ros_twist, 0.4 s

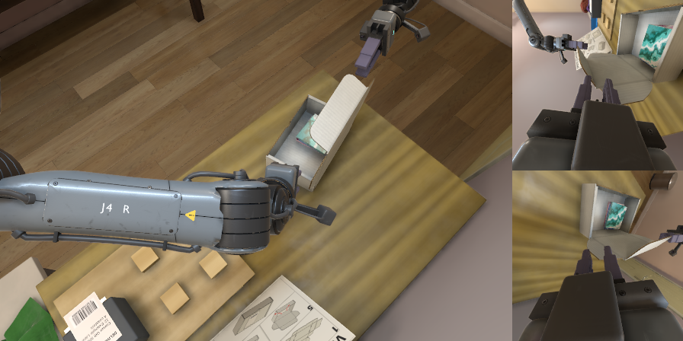R 437 -203 208, -3 61 -79, -34 74 58, 24. L 435 133 216, 3 -97 -23, 20 23 -95, 24. Base. Camera 525 -438 814, -25 33 -91, 84 53 -4

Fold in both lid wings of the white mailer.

right_twist: {linear: {x: 0.033, y: 0.023, z: 0.000}, angular: {x: -0.06, y: -0.79, z: 1.05}}
right_gripper: {position: 0.024}
left_twist: {linear: {x: 0.023, y: 0.020, z: -0.009}, angular: {x: 0.57, y: -1.02, z: -0.73}}
left_gripper: {position: 0.024}
cmd_vel: {linear: {x: 0.000, y: 0.000}, angular: {z: 0.000}}
